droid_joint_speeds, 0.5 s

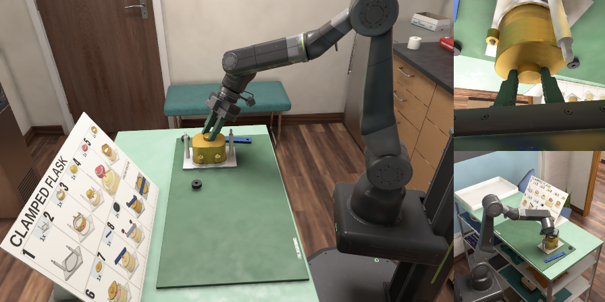R joints 5 23 84 31 53 -63, 590 -8 102, 40 38 -83, -69 73 0, 31. Torso joints 329. Base. Camera 353 864 652, 17 -81 -56, -98 -19 -2

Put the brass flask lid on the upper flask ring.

[0.01, -0.03, -0.01, -0.02, 0.03, 0.06, 0.58, 0.000, 0.000, 0.000, 0.000]
